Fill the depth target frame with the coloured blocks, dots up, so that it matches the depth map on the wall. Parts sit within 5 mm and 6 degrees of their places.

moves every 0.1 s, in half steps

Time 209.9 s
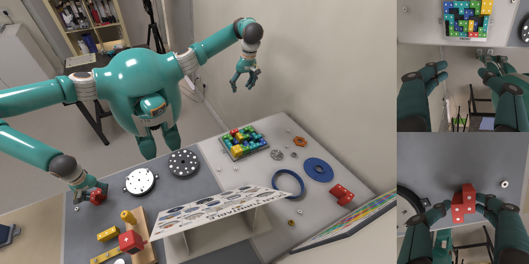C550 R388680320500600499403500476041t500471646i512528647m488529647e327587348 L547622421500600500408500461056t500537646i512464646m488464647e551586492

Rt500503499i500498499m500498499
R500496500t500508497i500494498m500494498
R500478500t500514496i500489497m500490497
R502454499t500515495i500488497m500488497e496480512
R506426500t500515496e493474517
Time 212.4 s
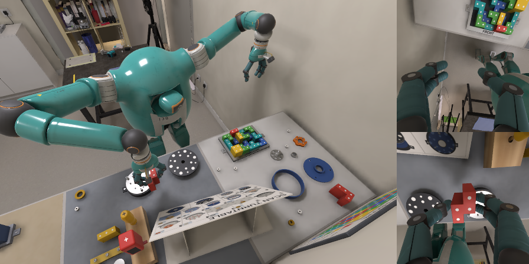C550 R455658328500600499409500458038t500472645i512528646m488528646e378578331 L566622447500600500417500444056t500537646i512464646m488464647e557586515

B512536558
B512537558
B512537558
B511535555
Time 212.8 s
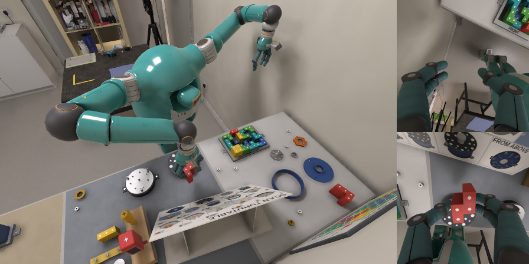C550 R491658337500600499418499443038t500472645i512528646m488528646e415578326 L580622473500600500428500430056t500537646i512464646m488464647e558586538

B510532551
B510529546
B509525540
B507520532
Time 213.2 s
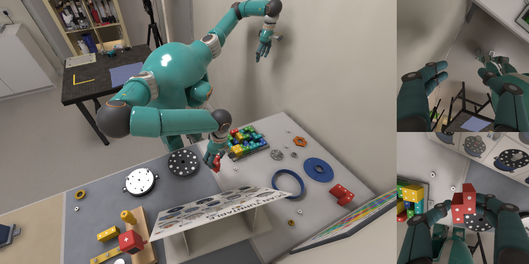C550 R516658347500600499426499433038t500472645i512528646m488528646e444578327 L587623494500600500438500422056t500537646i512464646m488464647e557586557

B505514523
B503508513
hold
hold
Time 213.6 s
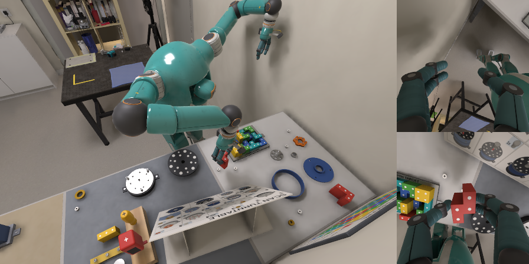C550 R522658351500600499428499430038t500472645i512528646m488528646e454578328 L588622500500600500441500420056t500537646i512464646m488464647e555586564

hold
hold
hold
R518500515500492500500
